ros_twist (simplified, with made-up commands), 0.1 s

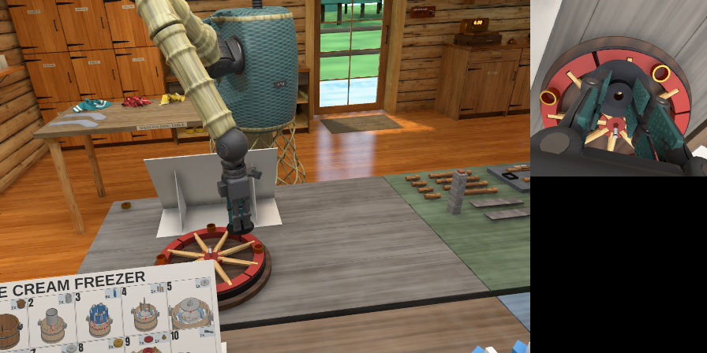R 647 -452 125, 0 1 -100, 98 -17 0, 30. Base. Camera 1482 -850 696, -78 46 -43, 53 85 -5

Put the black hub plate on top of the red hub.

twist: {linear: {x: 0.011, y: -0.255, z: -0.008}, angular: {x: -0.03, y: 0.03, z: -0.36}}
gripper: {position: 0.026}
cmd_vel: {linear: {x: 0.000, y: 0.000}, angular: {z: 0.00}}
